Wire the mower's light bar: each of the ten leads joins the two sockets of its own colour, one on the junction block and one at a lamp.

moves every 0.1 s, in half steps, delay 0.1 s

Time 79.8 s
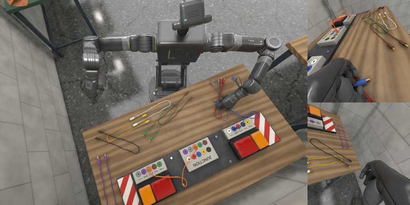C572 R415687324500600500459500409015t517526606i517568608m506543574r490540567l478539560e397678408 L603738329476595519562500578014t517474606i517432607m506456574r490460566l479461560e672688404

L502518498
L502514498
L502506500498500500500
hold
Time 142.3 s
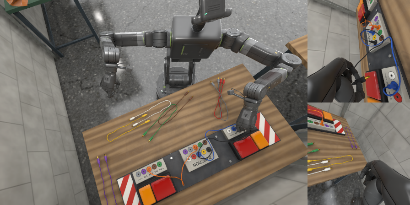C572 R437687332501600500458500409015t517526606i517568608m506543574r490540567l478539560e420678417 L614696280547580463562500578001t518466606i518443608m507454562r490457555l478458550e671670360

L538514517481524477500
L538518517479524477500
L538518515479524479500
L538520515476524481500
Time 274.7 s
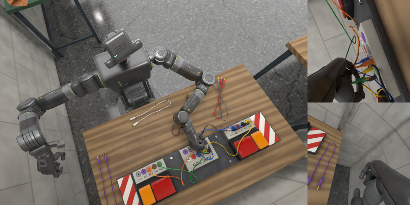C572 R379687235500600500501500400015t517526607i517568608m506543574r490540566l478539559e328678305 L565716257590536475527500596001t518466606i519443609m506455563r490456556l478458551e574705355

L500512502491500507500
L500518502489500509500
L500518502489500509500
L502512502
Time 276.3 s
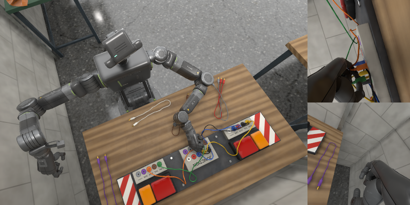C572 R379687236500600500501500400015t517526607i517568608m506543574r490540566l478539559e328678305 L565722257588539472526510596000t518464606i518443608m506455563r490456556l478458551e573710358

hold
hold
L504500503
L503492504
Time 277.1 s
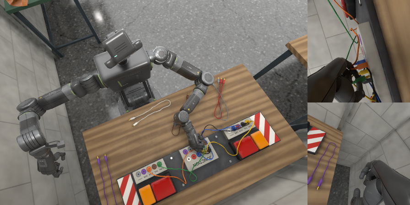C572 R379687235500600500501500400015t517526607i517568608m506543574r490540566l478539559e328678305 L566721257588539472526509596000t519464606i518442608m506455563r490456556l478458551e574709358

L501510504
L501510504
L501508504
hold
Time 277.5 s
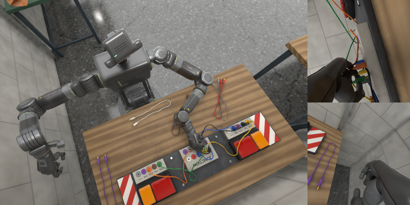C572 R379687236500600500501500400015t517526607i517568608m506543574r490540566l478539559e328678305 L565722257588539472526509596000t518464606i518442608m506455563r490456556l478458551e574710358

hold
hold
L502504502
L502510502496502501500
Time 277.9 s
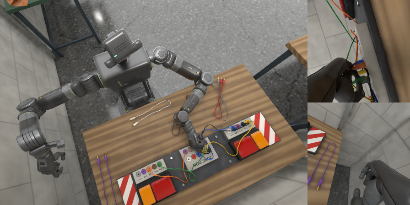C572 R379687236500600500501500400015t517526607i517568608m506543574r490540566l478539559e328678305 L566722257588540473526509596000t518464605i518442608m506455563r490456556l478458551e574710359

L504514503492502503500
L503518504489502505500
L503522504489500505500
L501522504489500505500e500510512
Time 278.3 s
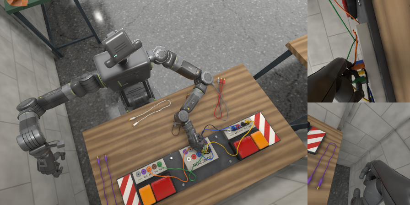C572 R379687236500600500501500400015t517526607i517568608m506543574r490540566l478539559e328678305 L566724257586540470526516595000t517463605i518442608m506455563r490456556l478458551e574711360

L502526502489502505500
L504530503491502505500
L505530505492502503500
L505528505496502501500
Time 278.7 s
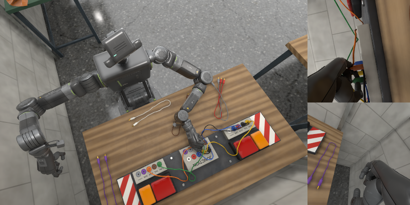C572 R379687236500600500501500400015t517526607i517568608m506543574r490540566l478539559e328678305 L565725257585541466525525594000t514463605i518441608m506455563r490456556l478458551e574713362

hold
L506524503504502503500
hold
L506524503503502504500
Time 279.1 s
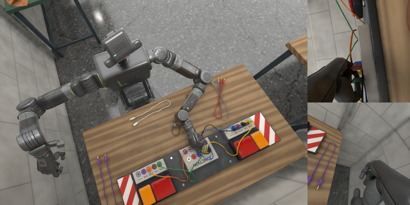C572 R379687236500600500501500400015t517526607i517568608m506543574r490540566l478539559e328678305 L565726257584542465525527593000t514462605i518441607m506454563r490456556l478458551e574714363

L506522503506502503500
L504514503513502496500
L504504503520500488500
L502496502522498485500
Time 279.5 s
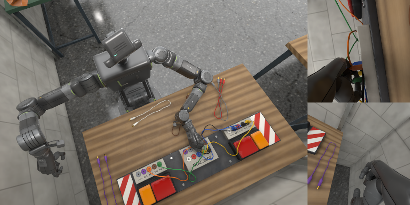C572 R379687236500600500501500400015t517526607i517568608m506543574r490540566l478539559e328678305 L565726257584543468526520594000t515463605i518441607m506455563r490456556l478458551e574712362

L502490502520500485500
L501490504514500488500
L501494504
L501500504496500499500
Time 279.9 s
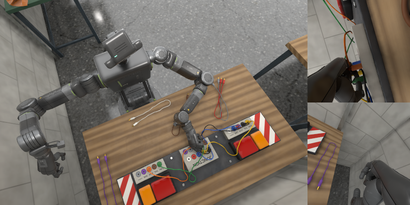C572 R380687235500600500501500400015t517526607i517568608m506543574r490540566l478539559e328678305 L566725257587540472526509596000t518463605i518441607m506455562r490456556l478458551e574710359

L501508504490500503500
hold
hold
hold
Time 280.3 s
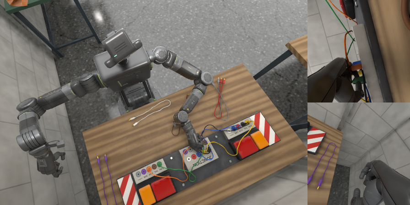C572 R379687236500600500501500400015t517526607i517568608m506543574r490540566l478539559e328678305 L565725257587540471526514596000t517463605i518441607m506455563r490456556l478458551e573711360

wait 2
L504506503t504477484i506526482m500501501r500501500l500500501
Lt503488494i503514492m500501505r500502503l501502502
Lt501505500i500497499m500503508r500503507l501502505
Lt501511502i499491500m500500507r500502508l501502507
L504506503t501513503i499490500m500500508l500501506
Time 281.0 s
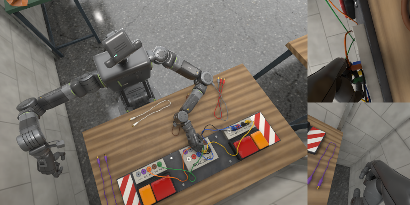C572 R379687236500600500501500400015t517526607i517568608m506543574r490540566l478539559e328678305 L565725257587540471526514596001t517465605i518439607m507457568r490459561l479461554e573712360

Lt500509502i499492501m499499507r500501503
Lt499503500i499495500m499499506r500500502
Lt500499499i500499500m499498505
L500498500t500499499i500502500
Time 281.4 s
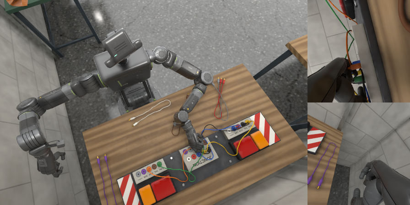C572 R379687236500600500501500400015t517526607i517568608m506543574r490540566l478539559e328678305 L566726258587540471526514596017t517475607i517429608m506457575r490460566l478461559e574712360

L498486500m500499503
L492472503
L479458507i500502500m500499501
L460450513m500500499e499482480
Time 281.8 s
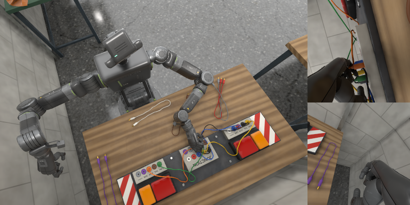C572 R380687235500600500501500400015t517526607i517568608m506543574r490540566l478539559e328678305 L564721258587540471526514596016t517475606i517431608m506456577r490460566l478461559e574710359

L441450522i500501500m500500498e494484471
L445444523m500500498
L470436514m500500498
L493426505
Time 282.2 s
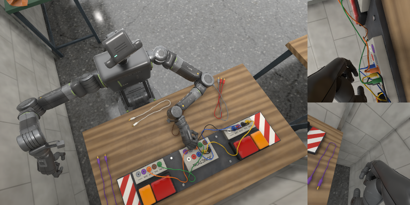C572 R379687236500600500501500400015t517526607i517568608m506543574r490540566l478539559e328678305 L554712261587540470526513596015t517475606i517432608m506456575r490460566l478461559e573708355

L502422502
L502436502
L502466502
hold
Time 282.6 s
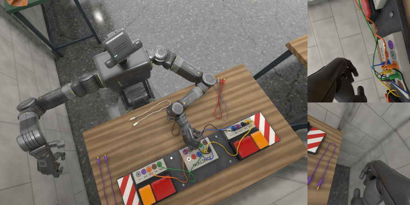C572 R379687235500600500501500400015t517526607i517568608m506543574r490540566l478539559e328678305 L554698261587540471526513596015t517475606i517432608m506456574r490460566l478461559e572701351

hold
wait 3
L502500502
hold
hold
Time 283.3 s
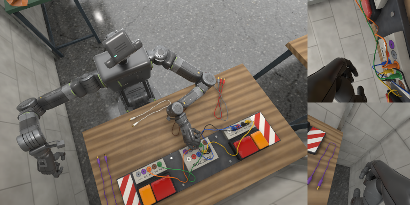C572 R379687235500600500501500400015t517526607i517568608m506543574r490540566l478539559e328678305 L554698261587540471526513596015t517475606i517432608m506456574r490460566l478461559e573702351

hold
B500502500
B500507500
B500516500
B500525500
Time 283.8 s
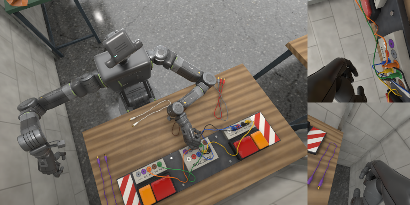C572 R381687236500600501501501400015t517526607i517568608m506543574r490540566l478539559e331678306 L556698262587540471526513596015t517475606i517432608m506456574r490460566l478461559e575702352

B499534500
B499542500
B499549500
B500554501
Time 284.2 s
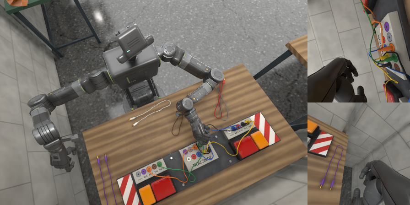C572 R397687244500600500501500400015t517526607i517568608m506543574r490540566l478539559e346678313 L572698270587540471526513596015t517475606i517432608m506456574r490460566l478461559e591702359

B499559501
B499564500
B499568500
B499571500
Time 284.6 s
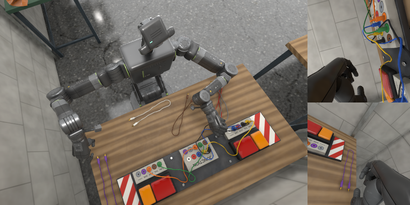C572 R422687254500600500501500400015t517526607i517568608m506543574r490540566l478539559e370678323 L596698280587540471526513596015t517475606i517432608m506456574r490460566l478461559e615702370

B499572501
B499572501
B499571501
B499571500
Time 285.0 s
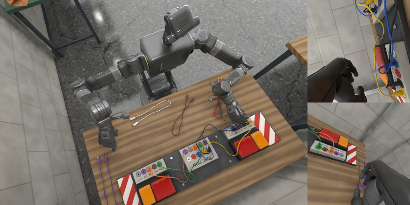C572 R450687267500600500502500400015t517526607i517568608m506543574r490540566l478539559e398678336 L625698293587540471526513596015t517475606i517432608m506456574r490460566l478461559e643702383

B500567500
B500564500
B499560500
B499553500
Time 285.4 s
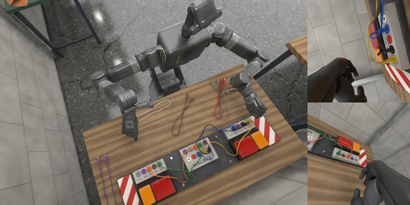C572 R473687277500600500502500400015t517526607i517568608m506543574r490540566l478539559e418678344 L647698303587540471526513596015t517475606i517432608m506456574r490460566l478461559e662702391

B499547501
B500540501
B500532500
R496500499 B500524500
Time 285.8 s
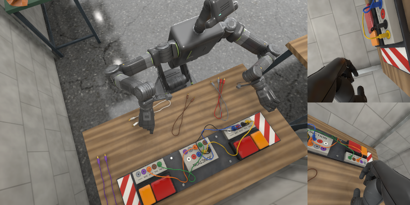C572 R491686285500600500502500400015t517526607i517568608m506543574r490540566l478539559e436678353 L665698312587540471525514596015t517475606i517432608m506456574r490460566l478461559e681702400

B499515500
B500507500
hold
hold
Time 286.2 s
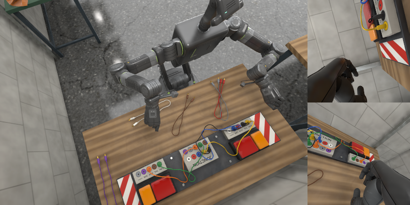C572 R495686287500600500502500400015t517526607i517568608m506543574r490540566l478539559e443678356 L670698314587540471526514596015t517475606i517432608m506456574r490460566l478461559e688702403

hold
hold
hold
L494494513505508511500
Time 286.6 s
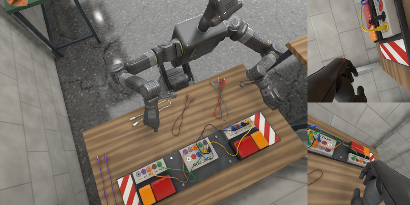C572 R495687287500600500502500400015t517526607i517568608m506543574r490540566l478539559e443678356 L669698313587540471526513596015t517475606i517432608m506456574r490460566l478461559e687702403

L485492524509518523500
L480490532512524528500
L479492534512524530500
L477494533514524528500
